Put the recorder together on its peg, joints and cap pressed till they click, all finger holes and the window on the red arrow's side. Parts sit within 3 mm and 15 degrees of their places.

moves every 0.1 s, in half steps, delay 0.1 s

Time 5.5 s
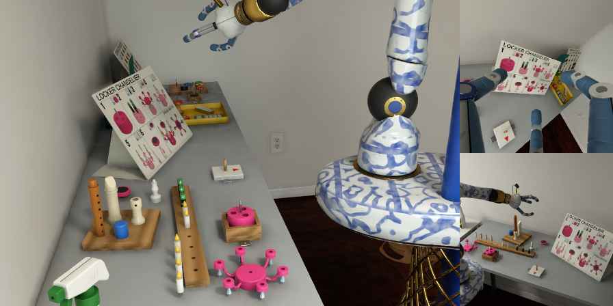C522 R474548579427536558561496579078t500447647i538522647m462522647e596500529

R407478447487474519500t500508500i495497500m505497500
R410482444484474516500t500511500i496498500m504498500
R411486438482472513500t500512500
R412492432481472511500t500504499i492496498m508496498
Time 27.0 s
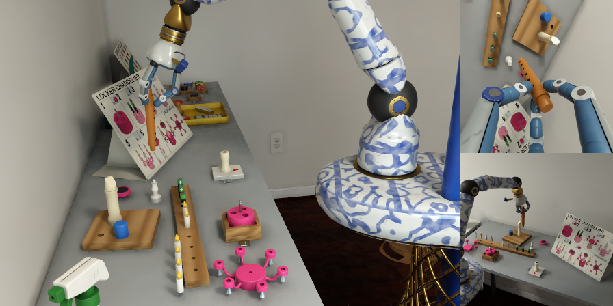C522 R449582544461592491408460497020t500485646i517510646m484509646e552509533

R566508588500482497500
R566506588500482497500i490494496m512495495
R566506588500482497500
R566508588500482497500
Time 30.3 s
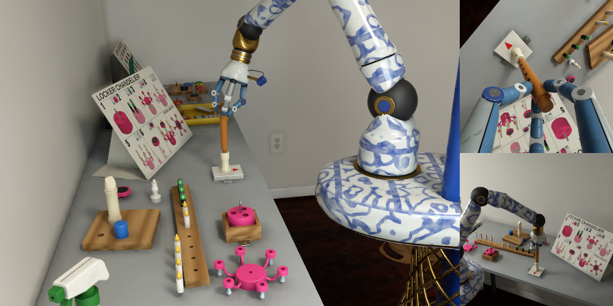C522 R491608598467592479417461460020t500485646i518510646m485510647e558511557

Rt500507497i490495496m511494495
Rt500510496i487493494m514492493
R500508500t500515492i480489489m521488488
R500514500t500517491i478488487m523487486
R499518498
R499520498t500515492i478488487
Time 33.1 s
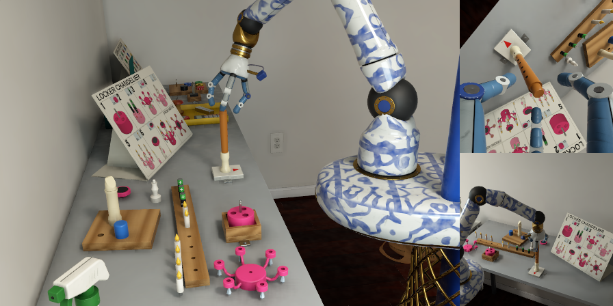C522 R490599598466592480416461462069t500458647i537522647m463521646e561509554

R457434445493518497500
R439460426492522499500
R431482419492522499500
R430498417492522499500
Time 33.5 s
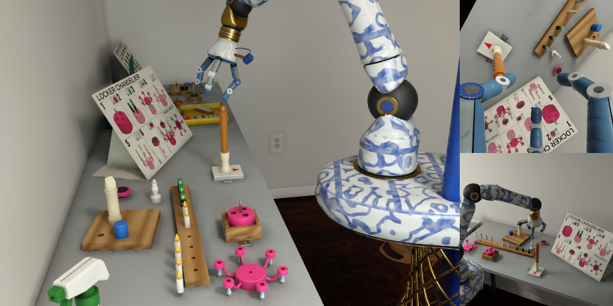C522 R481589586465591480412460475069t500458647i537521647m463521646e562507549

R431506414492522499500
R431510414492522499500
R431512414492522499500
R432512416490522500500
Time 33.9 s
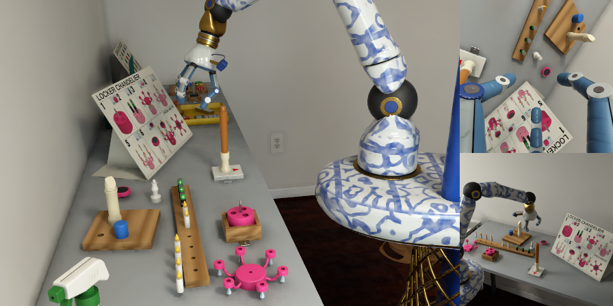C522 R466591568463591480408461492069t500458647i537521647m463521646e557508544

R432512416490524500500
R429514415490524500500
R432514416492522499500
R430514417492522499500e455524463
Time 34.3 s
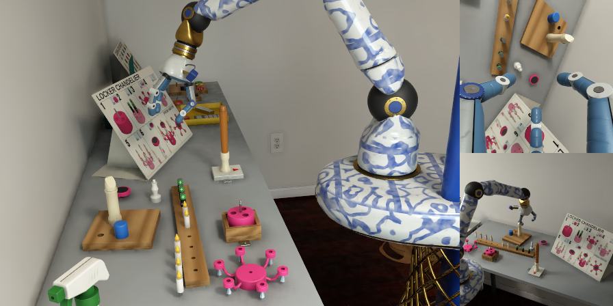C522 R451593550461590480408463510069t500458647i537521647m463521646e549511539

R432514416490522500500e453528460
R431518414490522500500
R434524419491522501500
R436534425491522501500
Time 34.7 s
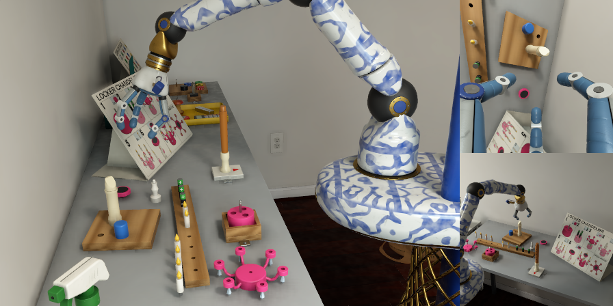C522 R435598530460589481411466529069t500458647i537521647m463521646e537520529

R441544429490520500500
R455552446493516500500
R469554463494512502500
R483544483
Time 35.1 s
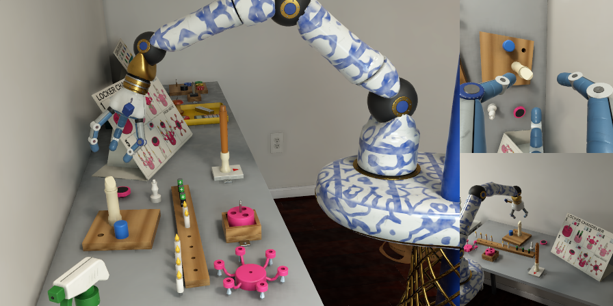C522 R425607518458589481414469541069t500458647i537521647m463521646e530527524

R494532495498502501500
R500516500
hold
hold
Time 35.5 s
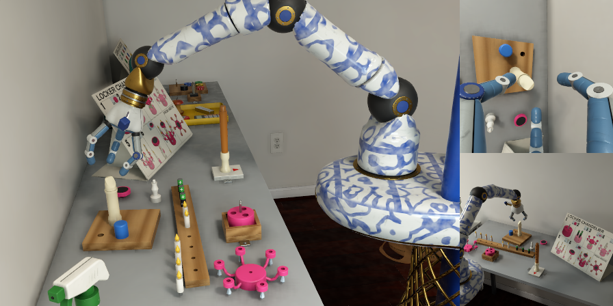C522 R424612517458588480415469543069t500458647i537521647m463521646e527530523

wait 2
R498510501499500498500t500504500i497498500m503498500
R497522502t500505500i496497500m504498500
R498540504499500498500t500505500i496497500m504498500
R500554503t500505500i496498500m504498500
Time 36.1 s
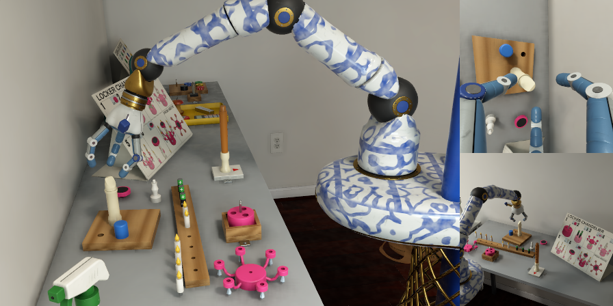C522 R423615517458589480415470543064t500461647i535520647m465520647e526531523

R501564502t500505500i495498500m504498500
R500564500t500505500i495498500m504498500
R502560499t500505500i496497500m504497500
R502552499t500505500i496497500m504497500
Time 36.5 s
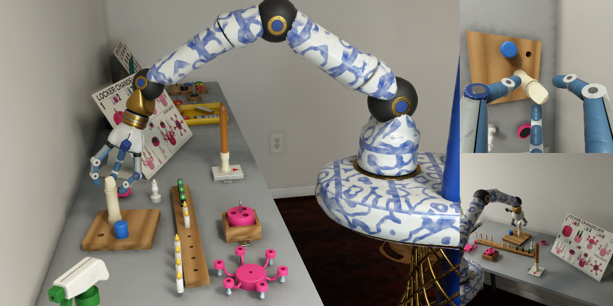C522 R423627517459589480415470543052t500467647i530517647m470518647e522536524

R500540500t500505500i496497500m504498500
R500524500t500505500i496498500m504498500
R500512500t500505500i496498500m504498500
Rt500505500i496498500m504498500
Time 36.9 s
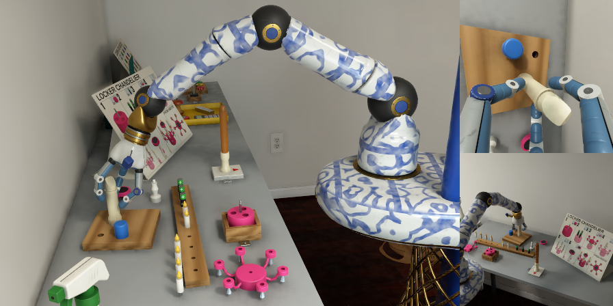C522 R423636517459589480415470543039t500474647i524514647m475514647e519540525

Rt500505500i496498500m504498500
Rt500505500i496498500m504498500
Rt500505500i496497500m504497500
Rt500505500i496497500m504497500
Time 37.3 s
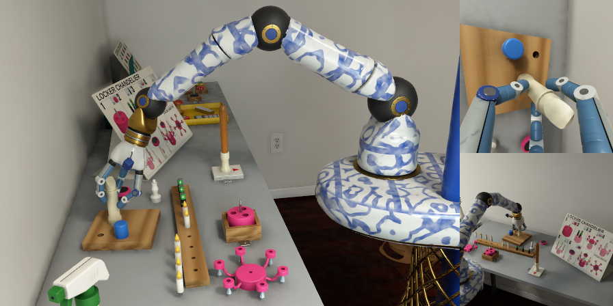C522 R423636517458589480415470543028t500480647i520512647m480512647e519540525

Rt500500499i500499500m504497500
Rt500503498i496497498m504498498
Rt500508497i491495496m508496496
Rt500509497i489495495m508496496
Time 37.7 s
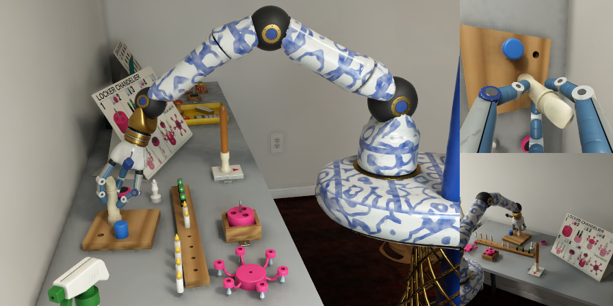C522 R423636517458589480415470543026t500481647i520511647m481511647e519540525

hold
Rt500507497i491495496m508495496
hold
Rm508494496
R500498500
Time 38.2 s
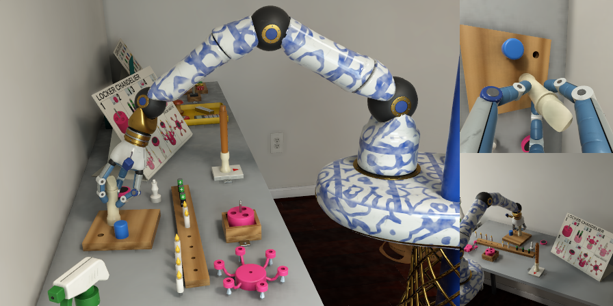C522 R423636517458589480415470543024t500483647i518511646m482511646e519540525

R500484500
R501468502500502500500
R506446505500510500500
R510434510499520498500
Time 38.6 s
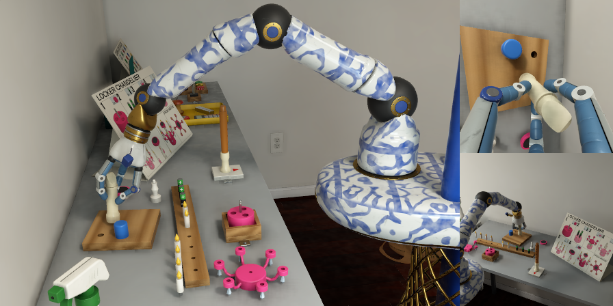C522 R423633517458589480415470544024t500483647i518511646m482511646e520538525

R518432519499530498500
R523442526502536499500
R529452531502538499500t500508496i490494495m510494495
R532456536502538499500t500509496i489493495m511493494
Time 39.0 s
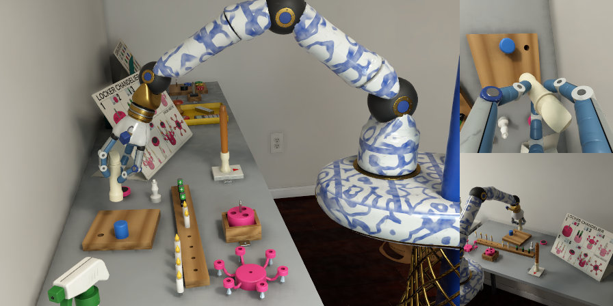C522 R427620521456589488425471559024t500483647i518511646m482511646e527530520

R534462542500538497500t500510496m512493494
R534464542500540497500
R537468543500538497500
R538470544502538499500t500510495e529484468
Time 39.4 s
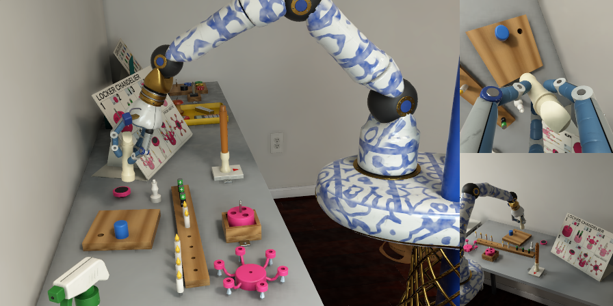C522 R434611531455589502447472580023t500483647i518510646m482511646e537522515

R538472547502540499500e526488467
R537472543502540499500
R538474544502538496500
R539474546502538496500
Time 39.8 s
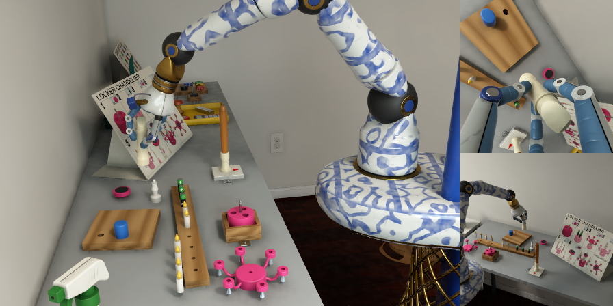C522 R442605539457589512468472591023t500483646i518510646m482511646e541519510

R538474547502540499500
R538474547502540499500
R538476547500538497500
R538476547500538497500
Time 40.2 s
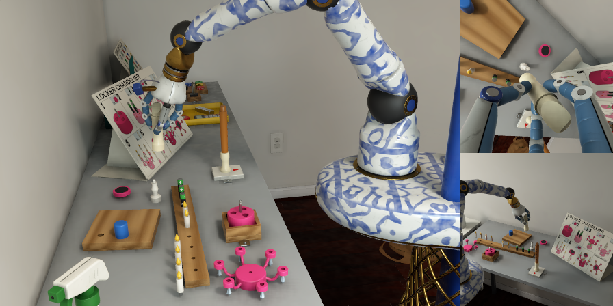C522 R450600549463590524494472596023t500483646i518510646m482511646e545518507

R539474549500540497500
R538474547502540499500
R538476547502538499500
R538476547500538497500
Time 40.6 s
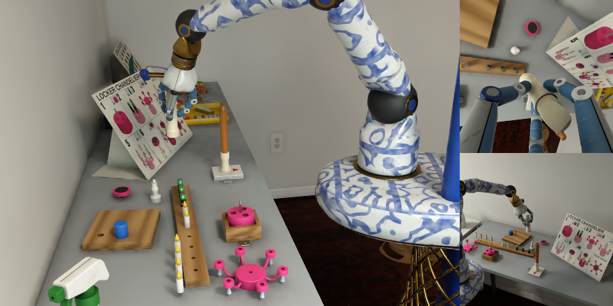C522 R458595559471590532521473594023t500483646i518510646m482511646e547517504

R538474547499538498500i489494495m511492494
R536474545500538500500
R538474547502540499500
R536476545500538497500t500508496i490494496m510493495
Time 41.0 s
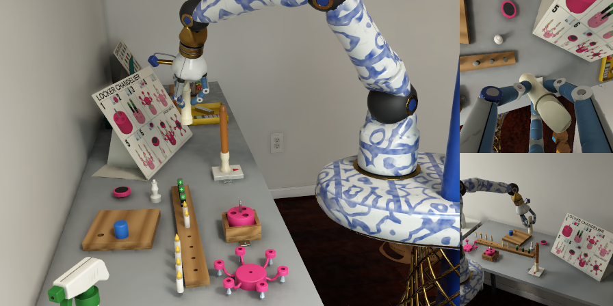C522 R468589571483591539549474583023t500483646i518510646m482510646e546518504

R536476545499538498500t500509496i489494495m511492494
R539476549500538500500t500507497i493496497m508494496
R539476549500538500500
R538478547500538500500
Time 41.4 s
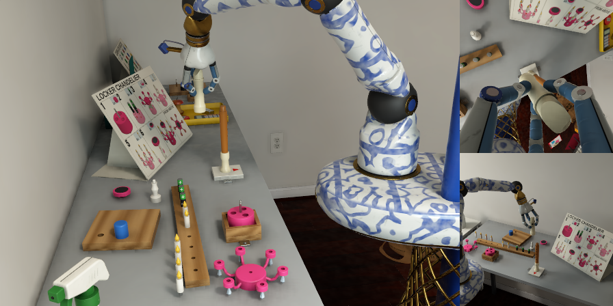C522 R476584581494591541570474567023t500483646i518510646m481510646e543520506

R539480549499538498500
R540482550500538497500
R539490549502532499500
R538500547500524500500
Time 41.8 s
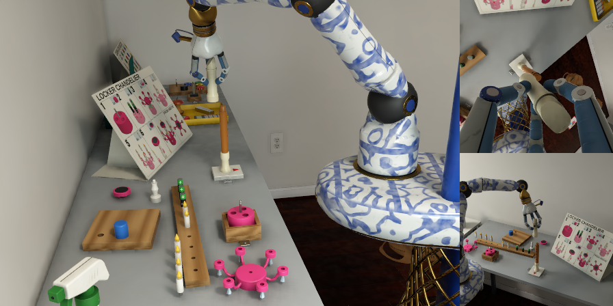C522 R484580591506591541585474546024t500483646i518511646m481510646e539522509

R527512532500514500500
R511520516
R502514503
R500504500500500500500
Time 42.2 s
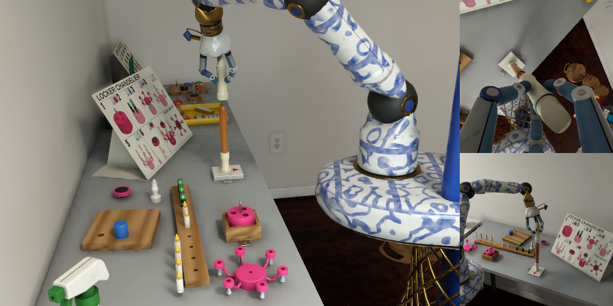C522 R489582597510591540589474538024t500483646i518511646m481510646e537522511

hold
hold
R500506500496500501500
R501512502494500502500
R501516504494500502500
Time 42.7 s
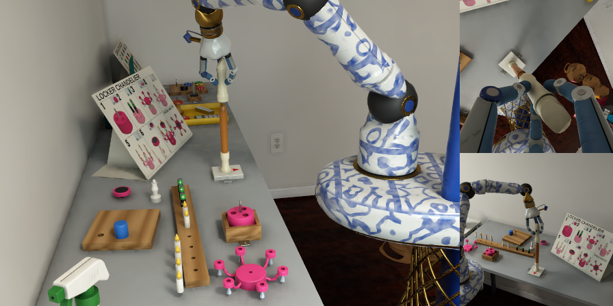C522 R489583597510592539589475538024t500483646i518511646m481510646e537522512

R501514502
R500510500i494495498
hold
hold
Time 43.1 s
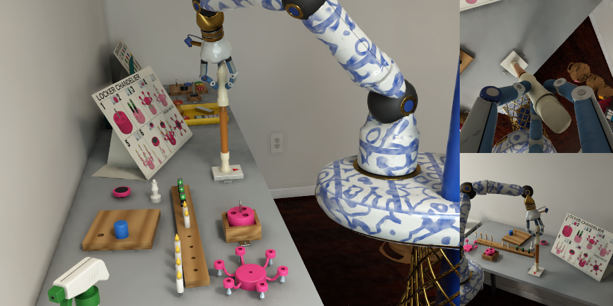C522 R489586597509593536589476539024t500483646i518510646m481510646e536522513

hold
hold
R499500498
R499502498
R500504500
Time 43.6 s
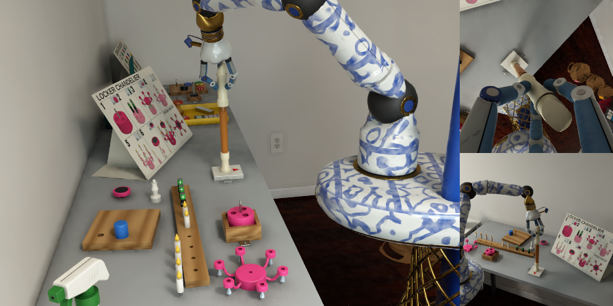C522 R489586597509593536589476539024t500483646i518510647m482510646e536522513

R501508502
R500512500
R500510500
Ri492496496m509493495
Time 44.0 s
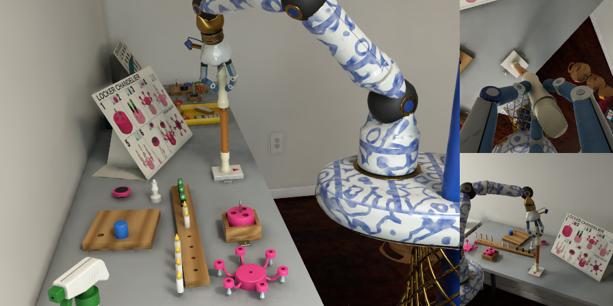C522 R489588597509593536589476539023t500483646i518509647m482511646e536523513

Ri493497497m508494496
hold
Rm508493496
R500492500
R500484500
hold
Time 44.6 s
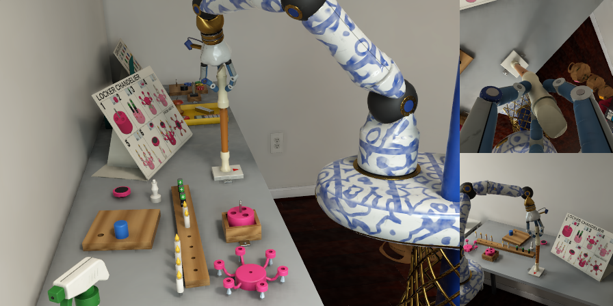C522 R489587597509593536589476539023t500483646i518509646m482511646e536522513

hold
hold
R498500494
R498502490
R499502491
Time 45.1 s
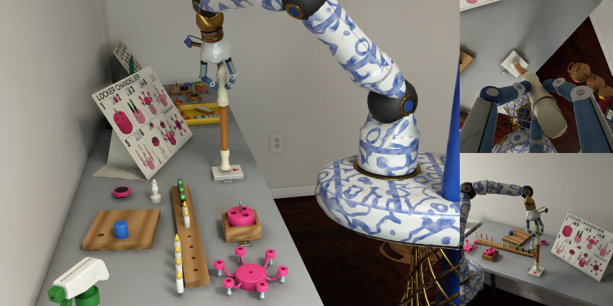C522 R489587596509593536589476539023t500483646i518509646m482511646e537522512

Ri493498497m508493496
R500498500
hold
hold
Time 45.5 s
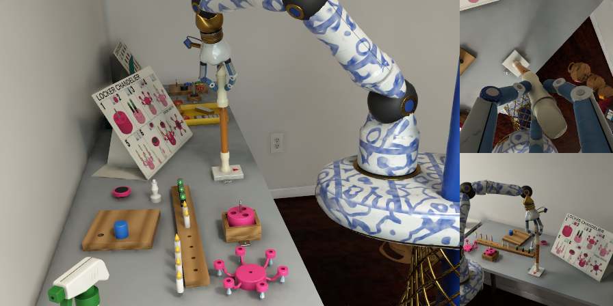C522 R489587595509593536589476539023t500483646i517510646m482511646e537522512

R502500503
R503500505
R502504503
R501506502e495506496
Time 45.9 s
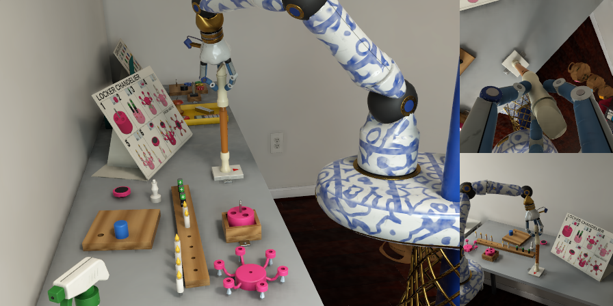C522 R489587596509593536589476539023t500483646i517510646m482510646e537522512

R500510500
R500510500
R500508500
Rm509492495
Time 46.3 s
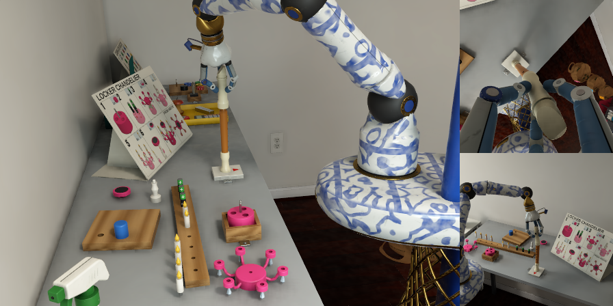C522 R489588596509593536589476539023t500483646i517510646m482510646e536523512

Rt500508497i492497497m510491495
Ri491496496m511491494
Rt499511495i487494494m514489492
R501508502t499516492i480490489m520485487
R501516502t499517491i480489488m521485486
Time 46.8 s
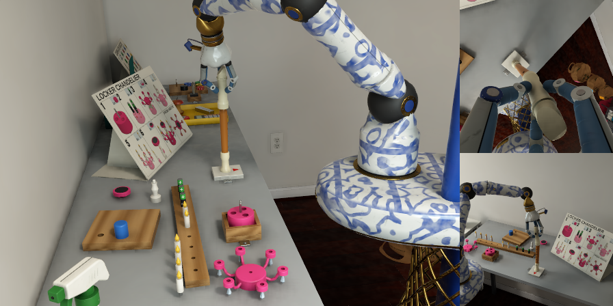C522 R489589596509593537589476539022t500484646i517510646m482510646e536523512

R501522502i480489489
R500526500t499516492
R501530502i480488488m521487488
R501534502
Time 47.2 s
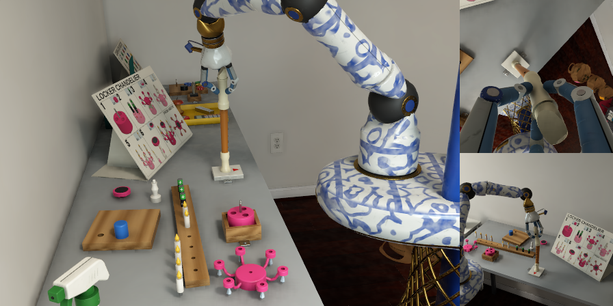C522 R489590596508592537589476539020t500486645i517511645m483511645e535524511

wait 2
R498530504
hold
R500526503t500511495i479486489m518485490
R500514503i481487490m517485491
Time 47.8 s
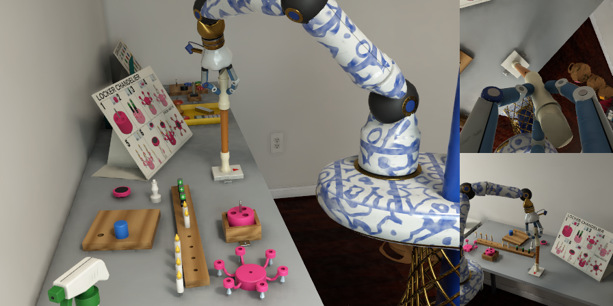C522 R489591596509592537589476538021t500488643i517512645m484514644e535524511

R501502502t500509496i482487491m516486492
R500498507490500500500t500509496i483488491m516487492
R500498510482500498500i483489492
R498498514479500498500i484491492m515488492
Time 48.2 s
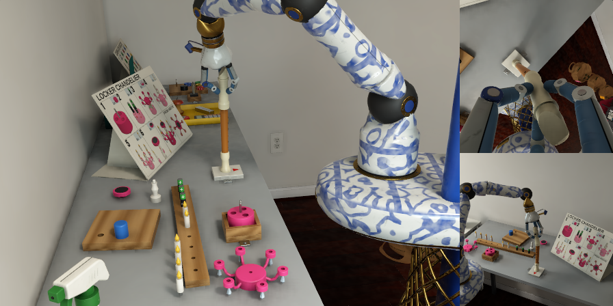C522 R489590596509593535589477539021t500486644i517511645m483513645e536523512

R497498509480500499500m515489492
R499500506i485492493
R500500503496500501500
Rt500510496i487493494m513491494
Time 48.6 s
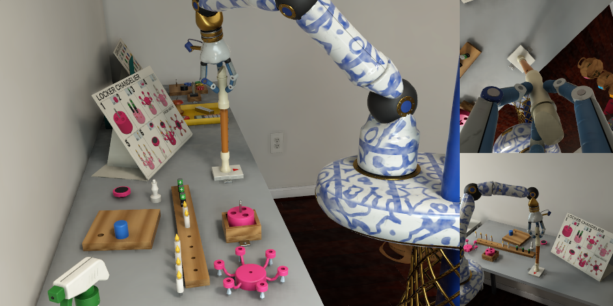C522 R489589597510597523589481541021t500486645i517510646m483512645e534523520

Rt500507497i490495496m510493496
R500500500498500501500
R500502500493500500500
R501502502487500502500
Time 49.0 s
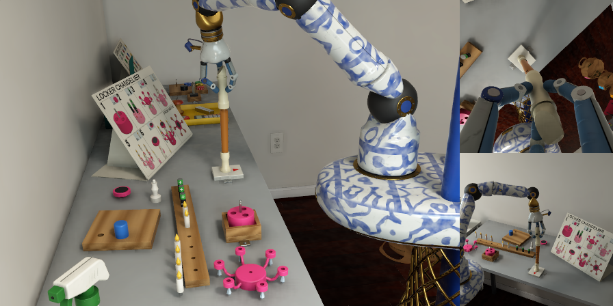C522 R489589597509597522589482542022t500485645i517510646m482513646e534523522

R501502502483500504500
R500502500485500503500t500509496i489494495m512491494
R500502500491500501500t500510495i487493494m514490493
Rt500509496i489494495m512491494
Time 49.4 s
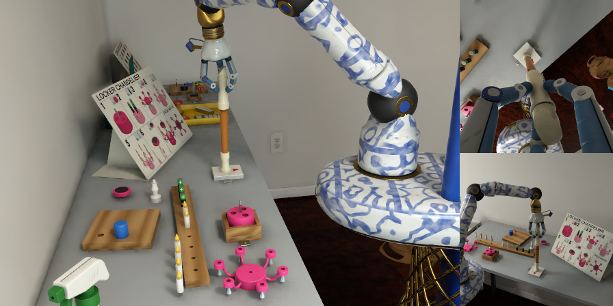C522 R489589597508599513589487543022t500485645i517510646m482513646e534522526

Rt500508496m511492495
Rt500510495i488494495m512491494
R500502500498502501500t500513493i484491492m517489491
R500504500498514501500t500516491i480489489m520486488
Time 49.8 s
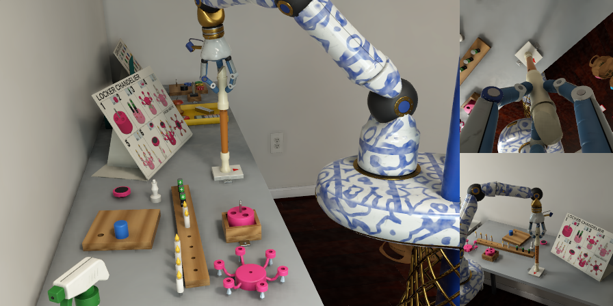C522 R489589597508599511589488543021t500485645i517510646m483512646e534522526

R500506500500526500500m521486487
R498510501500522500500t500516491i479489488
R498514501
R500518500
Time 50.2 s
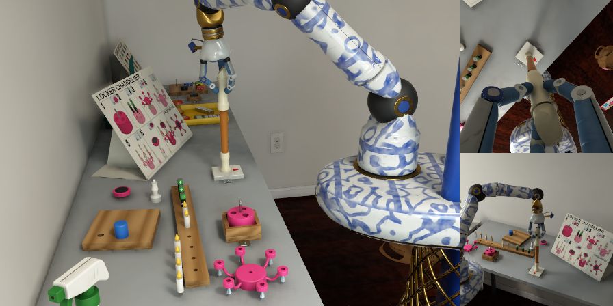C522 R489590597508599510594489531020t500486645i517510646m484513645e532524527

R500522500
R498524501
R498524501
Rt500514493i479488488m520485488
